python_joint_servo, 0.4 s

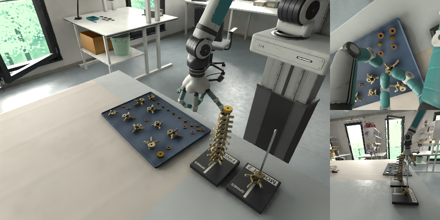R joints 8 36 117 0 28 -22, 514 -66 123, -1 0 -100, 97 24 -1, 23, tips 0 -19 133, 113 -37 129, 11 16 133, -11 16 133, -113 -37 129. Torso joints 887. Base. Camera 1010 463 626, -45 -68 -59, -83 56 -2
arm.servo_j([0.145, 0.626, 2.039, -0.004, 0.481, -0.385])
arm.gripper.move(0.023)
arm.move_thumb(0.000, -0.019, 0.133)
arm.move_index(0.113, -0.037, 0.129)
arm.move_middle(0.011, 0.016, 0.133)
arm.move_ring(-0.011, 0.016, 0.133)
arm.move_little(-0.113, -0.037, 0.129)
torso.move(0.887)
base.move(0.000, 0.000, 0.000)

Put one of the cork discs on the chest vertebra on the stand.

arm.servo_j([0.232, 0.745, 1.990, -0.007, 0.402, -0.706])
arm.move_middle(0.012, 0.016, 0.133)
arm.move_ring(-0.012, 0.016, 0.133)
